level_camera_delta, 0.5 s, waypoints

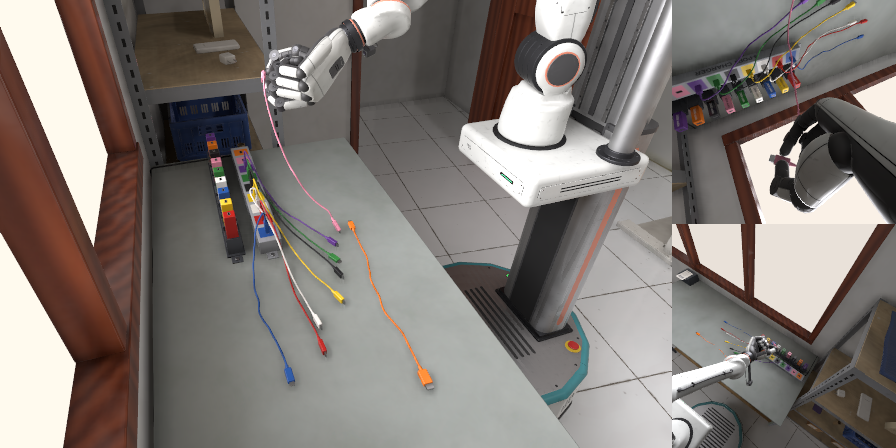R -156 335 957, -97 7 24, -13 67 -73, 1, tips 25 50 155, 28 80 158, 9 64 89, -14 61 79, -32 59 72. Base. Camera 651, 0 61 80, 100 0 0

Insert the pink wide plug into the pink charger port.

R439642609464490490499t502515492i501485492m500499500r500500500l501500500 B500500500
